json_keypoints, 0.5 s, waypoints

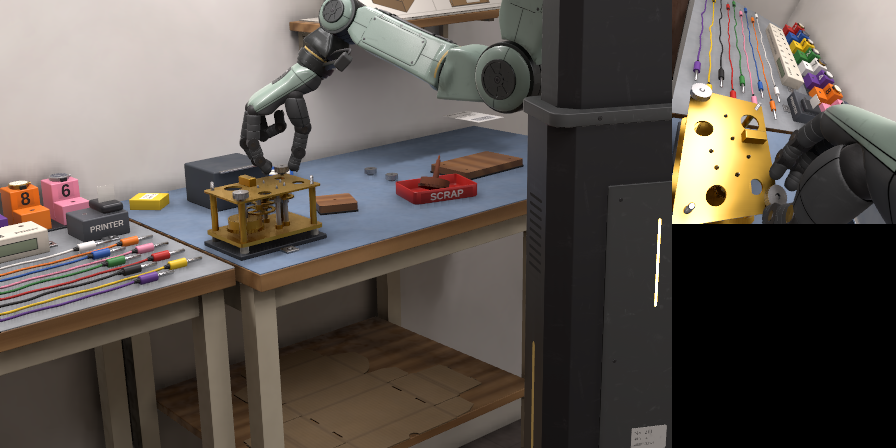R 416 390 116, 0 0 -100, 10 99 0, 26, tips 19 31 149, 31 76 150, 7 76 150, -14 51 69. Base. Camera -1269 537 510, 95 -14 -29, -15 -99 -4
{"arm": {"points": [416.4, 389.5, 235.9, 414.0, 367.1, 115.8, 418.7, 412.4, 115.9], "thumb": [18.9, 31.1, 149.0], "index": [31.4, 76.1, 150.0], "middle": [7.4, 75.5, 149.5], "ring": [-13.5, 51.4, 68.6]}, "base": [0.0, 0.0, 0.000]}

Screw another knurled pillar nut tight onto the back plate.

{"arm": {"points": [416.4, 391.2, 235.9, 414.1, 363.8, 115.9, 419.4, 419.0, 116.0], "thumb": [19.8, 27.7, 148.1], "index": [31.2, 82.1, 150.4], "middle": [8.2, 82.0, 149.6], "ring": [-13.5, 48.1, 79.9]}, "base": [-0.2, 0.0, 0.001]}
